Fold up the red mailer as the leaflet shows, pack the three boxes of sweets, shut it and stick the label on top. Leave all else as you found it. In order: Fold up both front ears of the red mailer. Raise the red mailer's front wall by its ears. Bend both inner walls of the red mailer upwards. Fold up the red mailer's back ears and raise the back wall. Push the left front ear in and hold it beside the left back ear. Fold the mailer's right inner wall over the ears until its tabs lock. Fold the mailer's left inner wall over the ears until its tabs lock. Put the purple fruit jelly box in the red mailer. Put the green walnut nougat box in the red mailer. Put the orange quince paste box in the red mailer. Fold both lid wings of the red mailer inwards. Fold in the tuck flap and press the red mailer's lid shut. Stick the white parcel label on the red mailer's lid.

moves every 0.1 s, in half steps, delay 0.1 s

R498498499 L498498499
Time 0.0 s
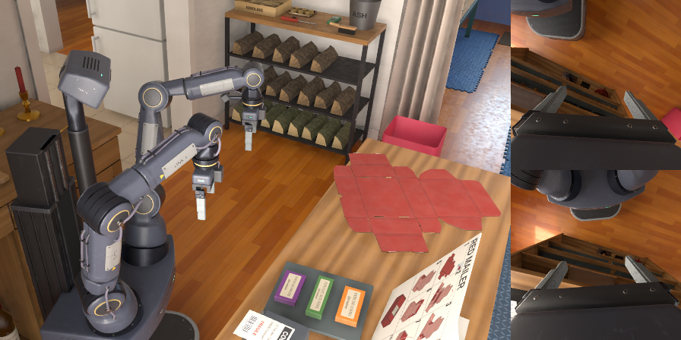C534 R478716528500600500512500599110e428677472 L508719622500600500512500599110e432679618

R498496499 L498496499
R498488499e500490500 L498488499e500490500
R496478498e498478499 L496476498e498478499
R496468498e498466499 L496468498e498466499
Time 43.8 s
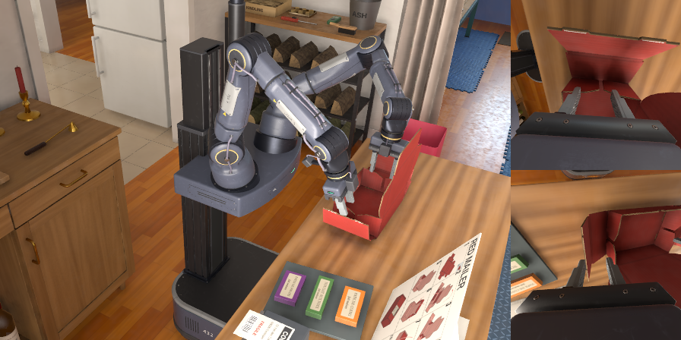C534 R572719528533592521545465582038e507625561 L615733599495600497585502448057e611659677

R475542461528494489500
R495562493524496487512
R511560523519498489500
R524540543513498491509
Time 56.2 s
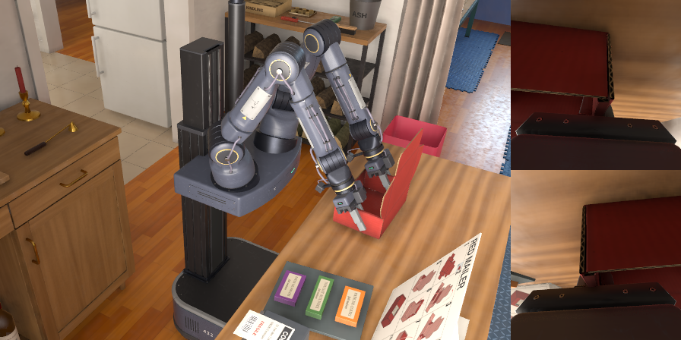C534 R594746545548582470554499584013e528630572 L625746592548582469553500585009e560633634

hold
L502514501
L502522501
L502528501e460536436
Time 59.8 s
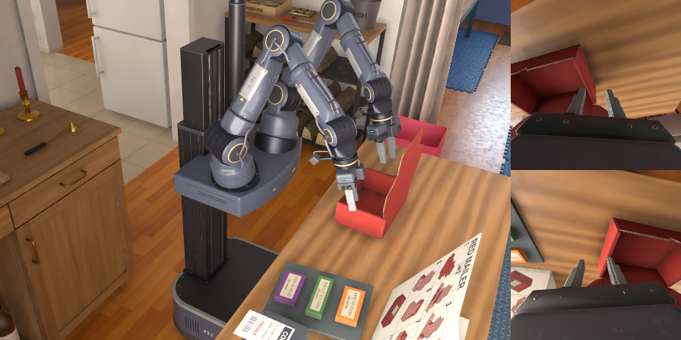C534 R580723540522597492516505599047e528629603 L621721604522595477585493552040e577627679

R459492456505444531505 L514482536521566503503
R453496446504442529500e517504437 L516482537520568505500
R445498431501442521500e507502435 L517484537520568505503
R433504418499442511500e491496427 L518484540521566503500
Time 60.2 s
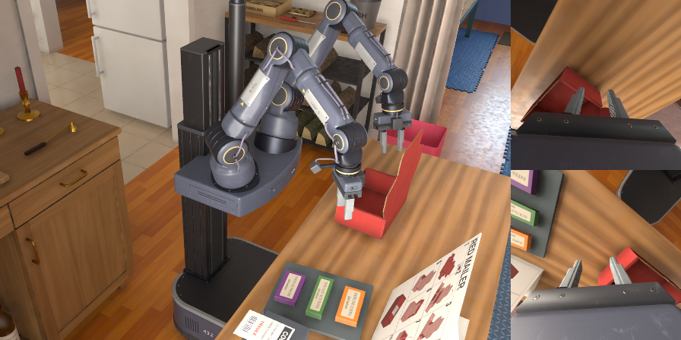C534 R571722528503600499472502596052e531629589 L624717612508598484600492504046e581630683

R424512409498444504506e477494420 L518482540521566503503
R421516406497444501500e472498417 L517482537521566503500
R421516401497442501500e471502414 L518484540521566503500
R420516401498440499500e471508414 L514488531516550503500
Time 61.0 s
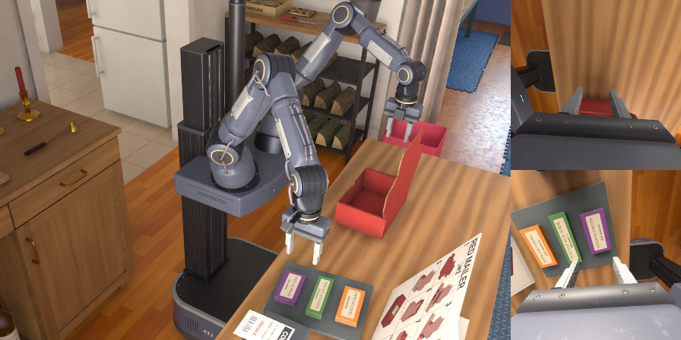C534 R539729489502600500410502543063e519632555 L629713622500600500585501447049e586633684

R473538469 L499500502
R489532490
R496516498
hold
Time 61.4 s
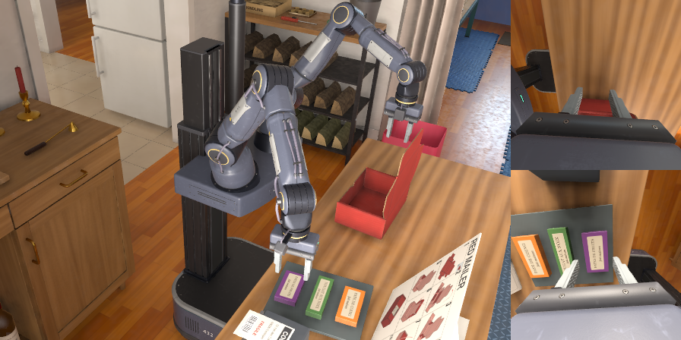C534 R535736484502600499407502536063e519635549 L630713622499600500585501447049e586633683

hold
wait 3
L500498504
hold
L498500504
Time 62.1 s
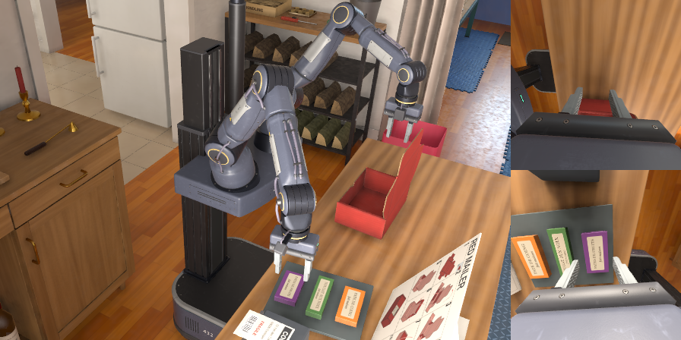C534 R535736484502600499407502536063e520635549 L630713623499600500585501447049e586633684

hold
hold
R498526499501498503500
R498554499502498505500e533530478
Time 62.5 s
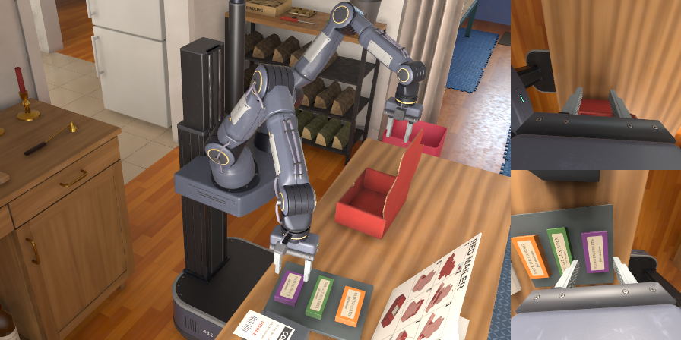C534 R535736484502600499407502536063e521636548 L630713623499600500585501447049e586633684

R498560499e533532478
R497546501
R497524501 L498498504
hold
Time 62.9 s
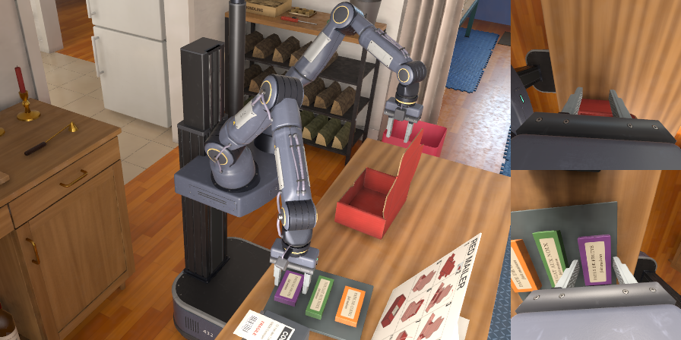C534 R535748484499600500406499535063e525641545 L630713623499600500585501447049e586633684

hold
R499498502500500500497
hold
hold
R497498501500500500497
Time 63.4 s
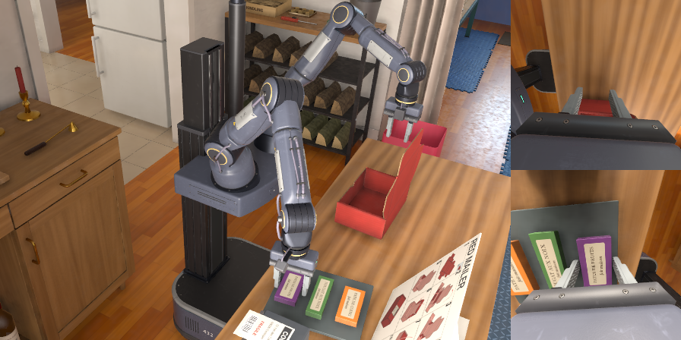C534 R535748484499600500406499535060e525641544 L630713623499600500585501447049e586633684

hold
R499498502498500499497
hold
R499498502500500500497
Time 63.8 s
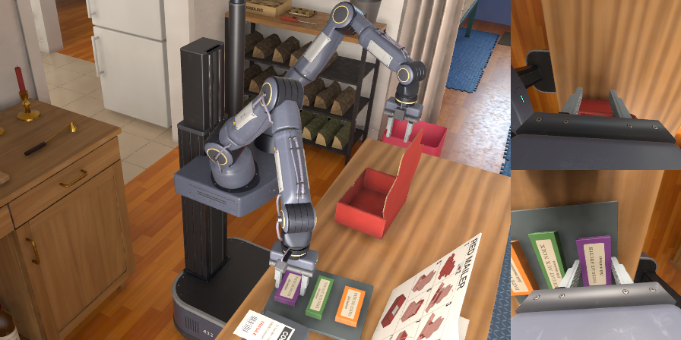C534 R535748484500600500406500535055e525641545 L630713623499600500585501447049e586633684

hold
R499498502500500500497
hold
R499498502500500500497
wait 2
R499470502
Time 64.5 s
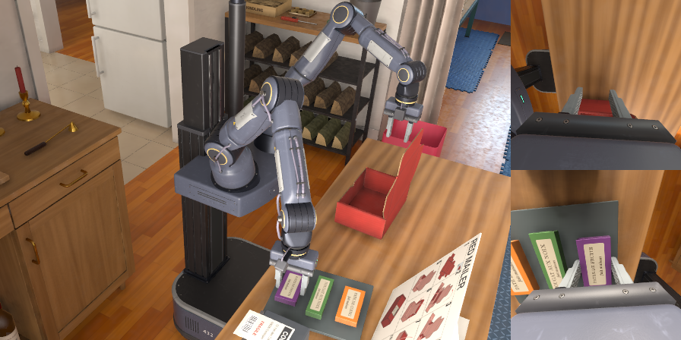C534 R535748484499600500406500535054e525641545 L630713623499600500585501447049e586633684

R500442504
R513424520500508500500
R530422539500520500500e494466553
R552438563500536500500e510470565
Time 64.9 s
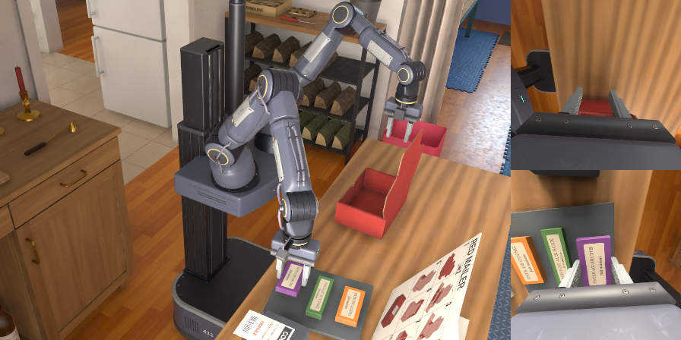C534 R537736486500600500408500539054e522634552 L630713623499600500585501447049e586633684

R568456584500550500500e521476575
R577468593500556500500e528482578
R575474592500556500500e531490578
R575476592500556500500e531496578
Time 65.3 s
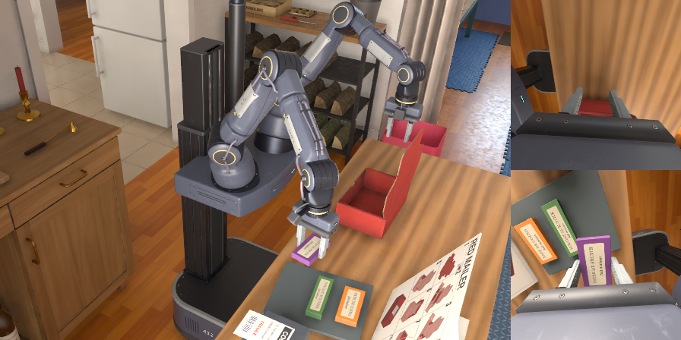C534 R552727504500600500428500569054e527630569 L630713623499600500585501447049e586633684

R578474596500556500500e532500580
R579476599500558500500e533506583
R577480598501556498500e534512581
R574488594501550498500e532520576
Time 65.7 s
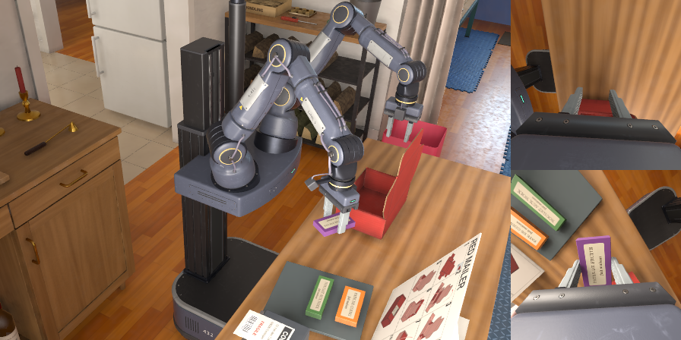C534 R569722524500600499463500593054e533630588 L630713623499600500585501447049e586633684

R575494597502548501500e533524574
R573502596502544501500e533530569
R573508596501542498500e531532569
R572510598501542498500e530538566
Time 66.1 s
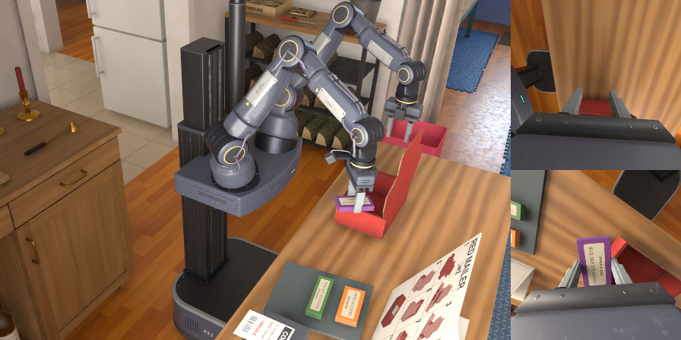C534 R585722545499600500497500600054e540636604 L630713623499600500585501447049e586633684

R574510599500544500500
R573510596500542500500
R571510595501542498500e525544550
R564508587501538498500e523544545
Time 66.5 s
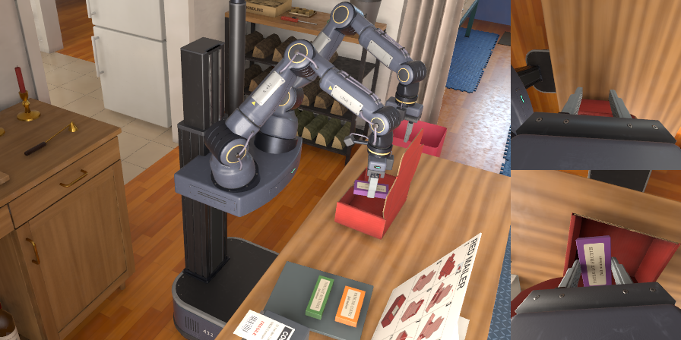C534 R602724566499600500528501596054e545645617 L630713623499600500585501447049e586633684

R555508574500532500500e522540533
R544506560501526498500e518532522
R533504545501522498500
R516500521
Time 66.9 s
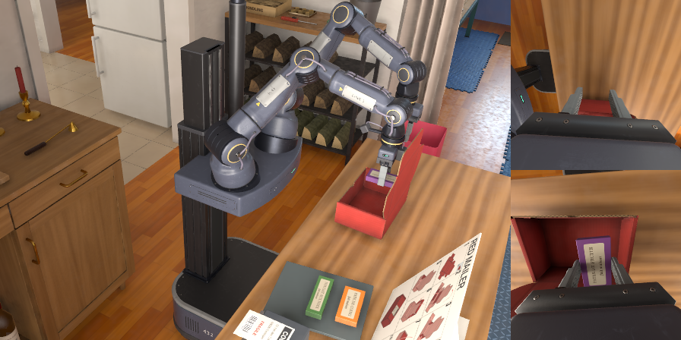C534 R613726582500600499549501587054e548653623 L630713623499600500585501447049e586633684

R504498506
hold
R496498498
hold
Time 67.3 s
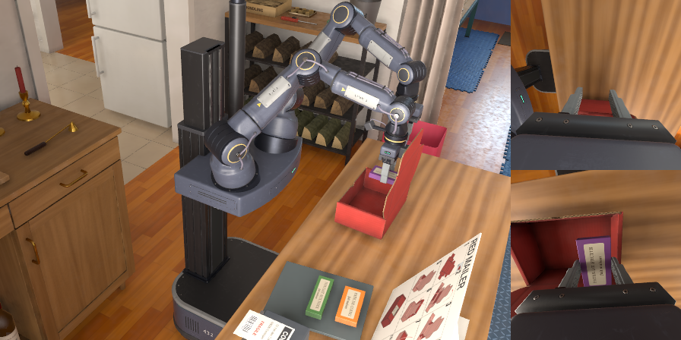C534 R615726583500600500552500586054e549653623 L630713623499600500585501447049e586633684

hold
hold
R497498496
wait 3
R499518497500502500500
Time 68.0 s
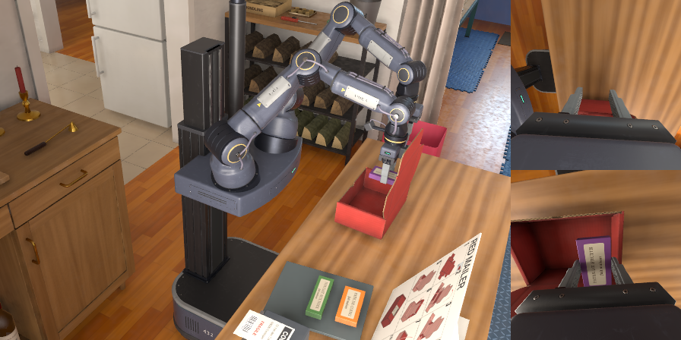C534 R615726583500600500552500586054e549653623 L630713623499600500585501447049e586633684

R500540496
R500560496502502501500
R499568497e521530503
R498566499e519532507
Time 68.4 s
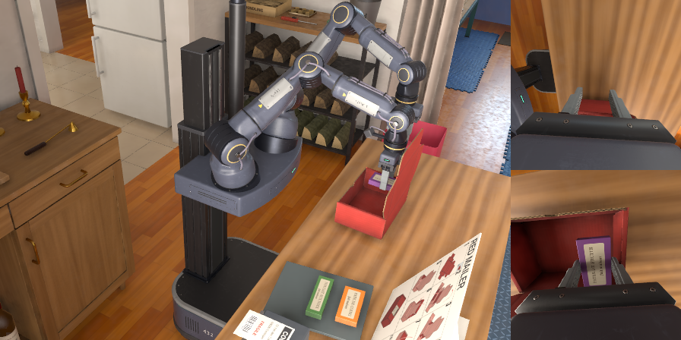C534 R616736582499600500553500585054e552658623 L630713623499600500585501447049e586632684

R497556501e515528505
R496544500
R496532498501500498505
R498516499
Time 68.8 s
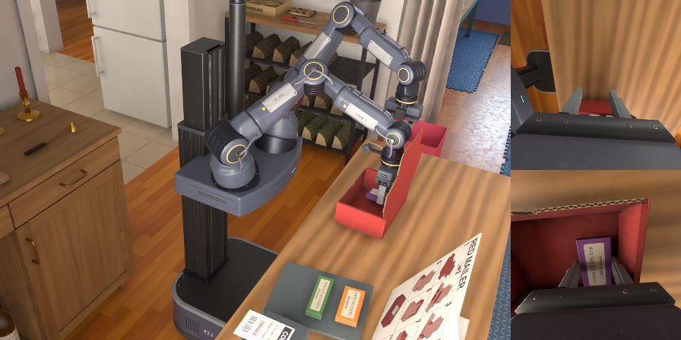C534 R615748583499600500553500585054e555662624 L630713623499600500585501447049e586633684

hold
hold
hold
hold
R498470499
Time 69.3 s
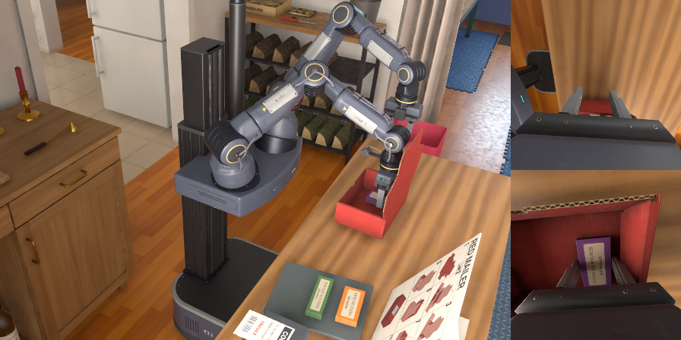C534 R615749583500600501553499585059e555662623 L630713623499600500585501447049e586633684

R496436498
R495406497e477464498
R488396488500498500497e475460492
R465412458500482500497e473452478
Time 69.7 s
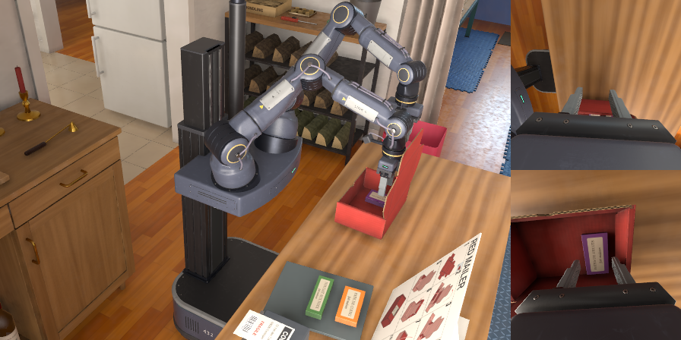C534 R615731581500600501552499585059e550654623 L630713623499600500585501447049e586632684

R440440426500466500500e471446464
R425466408500460500500e473448456
R420484401500458500500e476452448
R417490397497456501496e477456442
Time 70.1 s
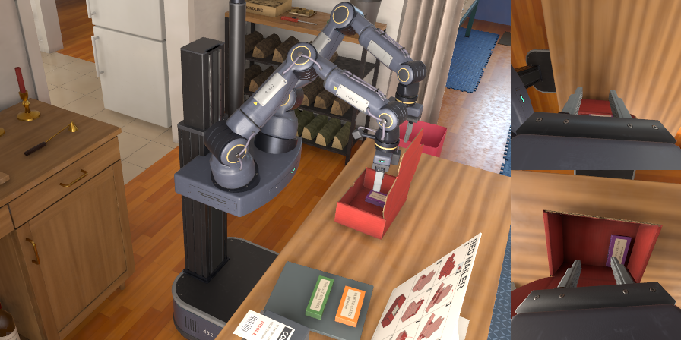C534 R600723563500600501527499596056e544643613 L630713623499600500585501447049e586633684

R419492398497456501494e477460438
R418492400500456500500e475464432
R419490398500454500500e475466428
R421492397500454500500e475472423
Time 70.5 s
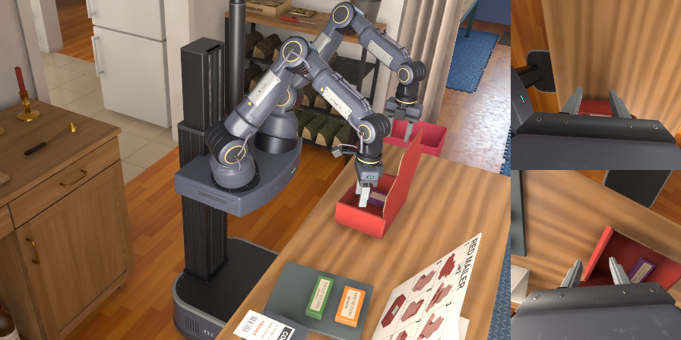C534 R583721541500600501493499600050e538634599 L630713623499600500585501447049e586633684

R427498395500452500500e478480418
R435508388497446501500e484492410
R444514383498440499497e489502403
R448516383498436499500e492510403
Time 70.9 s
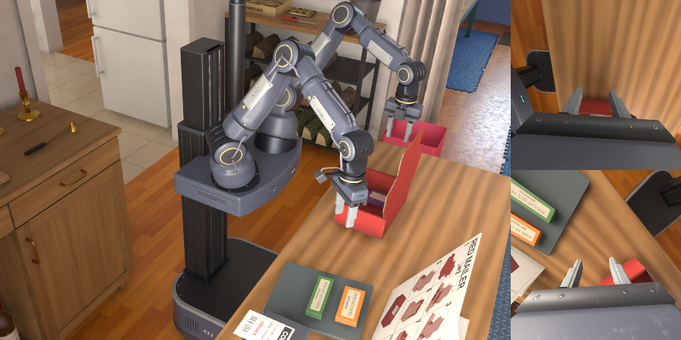C534 R569723518500600501456499590050e534632579 L630713623499600500585501447049e586633684

R449518381498434499500e491518400
R451520382498436499500e490526402
R452520385500438500500e491532404
R454520393500440500500e491536413
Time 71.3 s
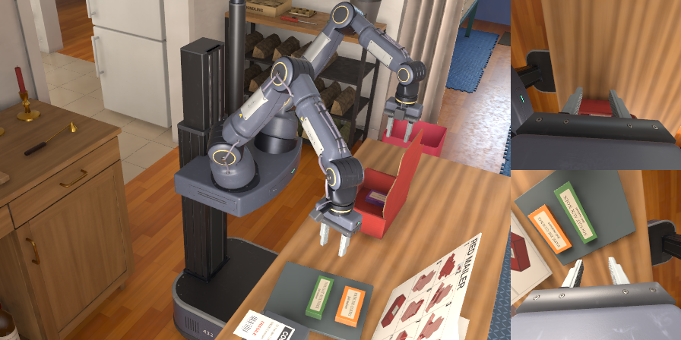C534 R559727492500600501420499559047e532637558 L630713623499600500585501447049e586633684

R462522410498444499500e492538425
R475532441498464499500
R487538471
R494526490
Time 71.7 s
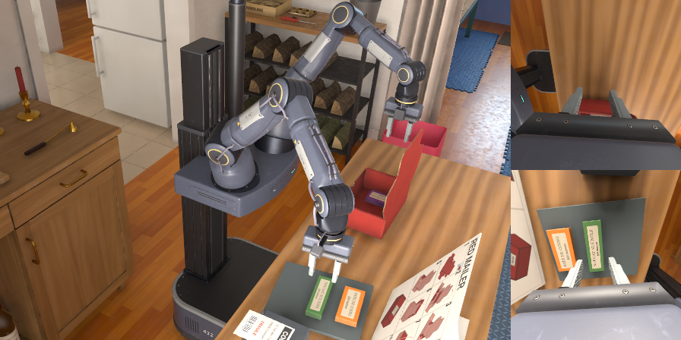C534 R553734478499600501407499536047e531644546 L630713623499600500585501447049e586633684

hold
hold
hold
hold
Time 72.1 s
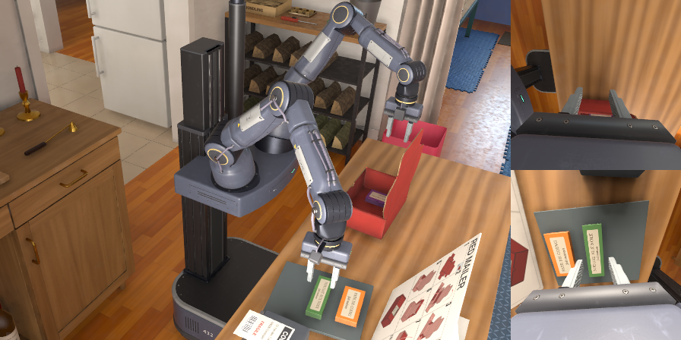C534 R553735478500600500407500536047e531644546 L630713623499600500585501447049e586633684

hold
R500498504
hold
R500498504
hold
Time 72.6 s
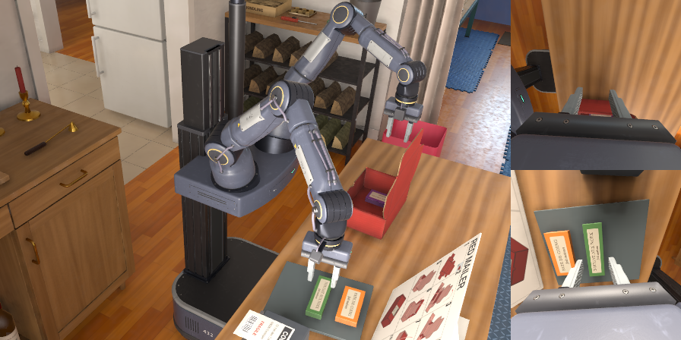C534 R553735478500600500407500536047e531644546 L630713623499600500585501447049e586633684

hold
hold
R499516497
R499536493
R499548493499500497500
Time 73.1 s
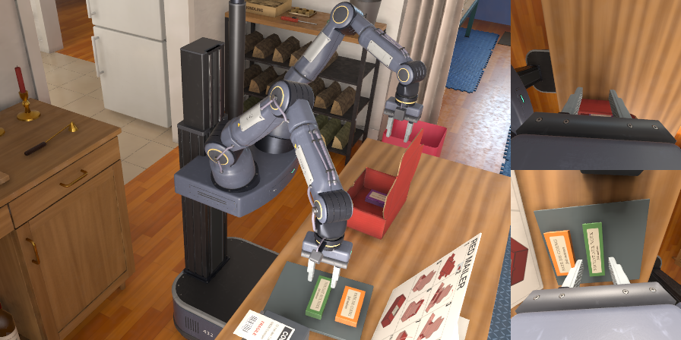C534 R553737478500600500407499536047e532646544 L630713623499600500585501447049e586633684

R497544496
R497538501
R500528500
R499514502
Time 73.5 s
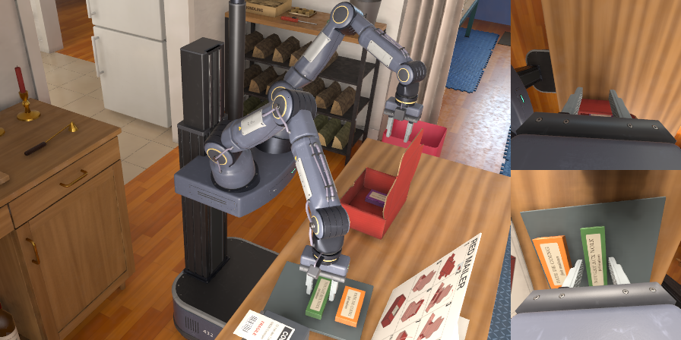C534 R553747477501600500407501536047e533649542 L630713623499600500585501447049e586633684

R499502502e511506501
Re510504503
R499498502500500500497
hold
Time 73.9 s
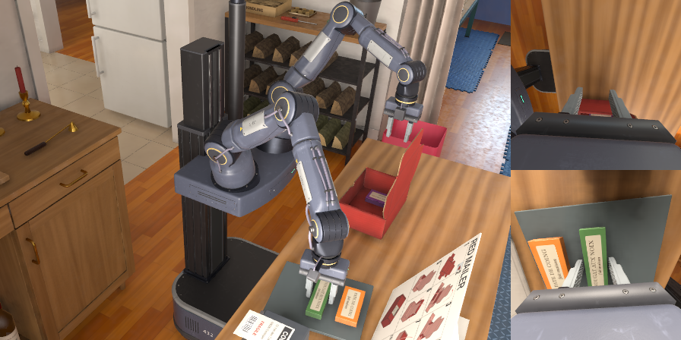C534 R554748477501600500407501536047e535650542 L630713623499600500585501447049e586632684

hold
hold
R499498502500500500497
hold
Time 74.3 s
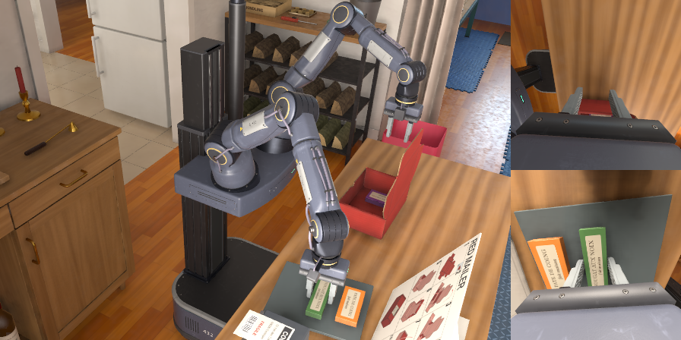C534 R553748477501600500407501536041e535650542 L630713623499600500585501447049e586632684

R497498501500500500497
hold
R499498502500500500497
hold
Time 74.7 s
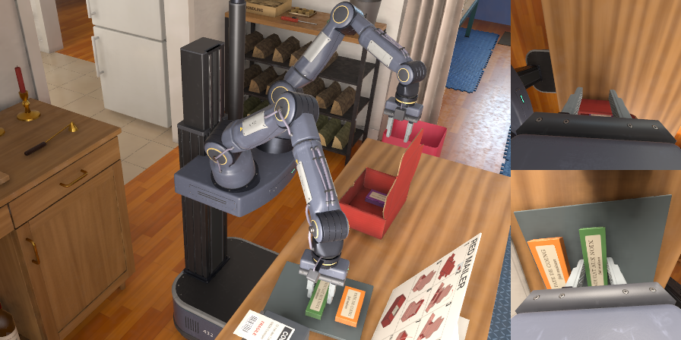C534 R553748477500600500407500536039e535650542 L630713623499600500585501447049e586632684

R499498502500500500497
R499498502500500500497
hold
R499498502500500500497
hold
R500492500
R498468499
R500440504
R508422529498510499500
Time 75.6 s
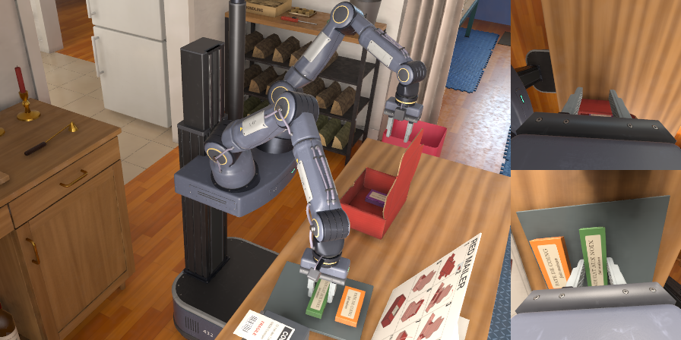C534 R554744476500600500407500536039e533647543 L630713623499600500585501447049e586632684

R518420554500524500500
R532436585500544500500e505456576
R540456609500558500500e515460592
R548468621502562501500e514464598
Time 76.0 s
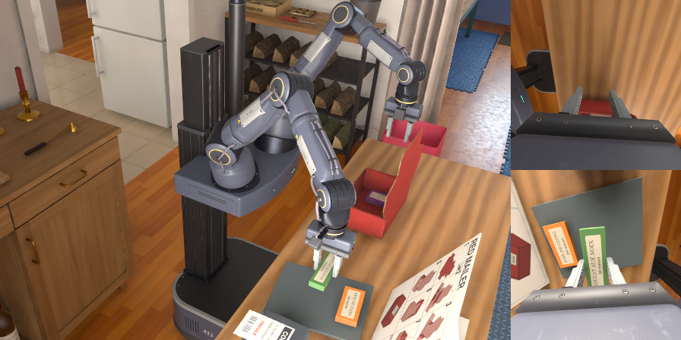C534 R559729490501600500418501557039e533637559 L630713623499600500585501447049e586633684

R547470623502564501500e511472597
R547472623502564501500e511480601
R548472621502562501500e511488601
R553478619502562501500e514498598
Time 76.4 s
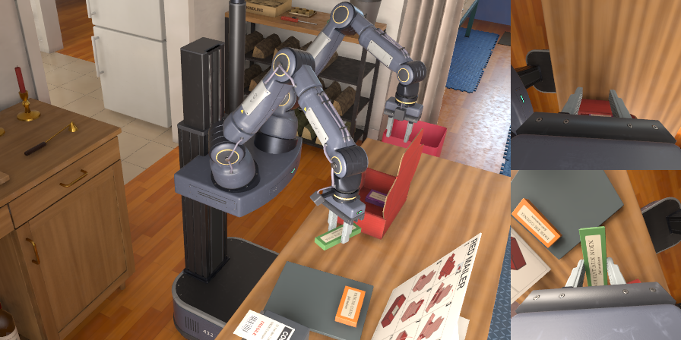C534 R569723516501600500452500588039e534631581 L630713623499600500585501447049e586633684

R559488616500562500500e521510595
R567500613500562500500e529522592
R572506608502560501500e533532583
R575510606502560501500e535540579
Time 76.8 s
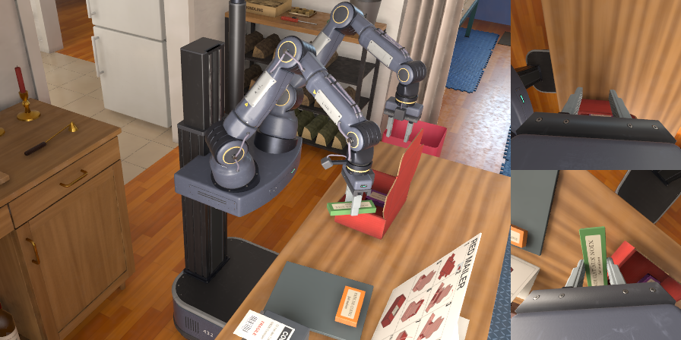C534 R583722541500600499496501600039e539635601 L630713623499600500585501447049e586633684

R574514603501558498500e531546573
R571514597501554498500e527546564
R560510583502546501500e523542549
R548508566503538499500e518534536
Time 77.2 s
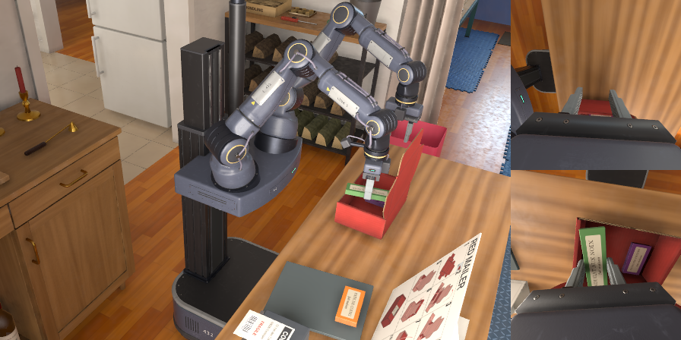C534 R599725562500600499537501593039e545645616 L630713623499600500585501447049e586633684

R534506548501528498500
R516502526501516498500
R505500509
R498498499500500500500
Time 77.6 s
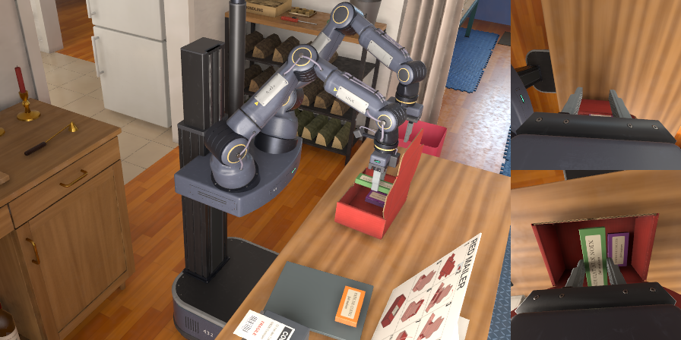C534 R605726571500600500553500585039e546648620 L630713623499600500585501447049e586633684

hold
R497502496
R497520496
R497540496500498500500
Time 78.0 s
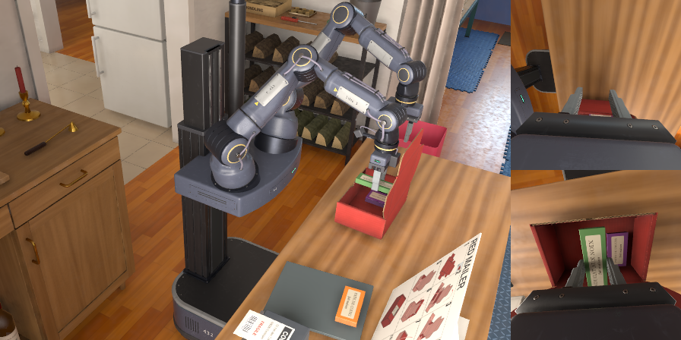C534 R605727571500600500552500585039e547649620 L630713623499600500585501447049e586633684

R497558496
R496568498e526530502
R496566498
R498556499
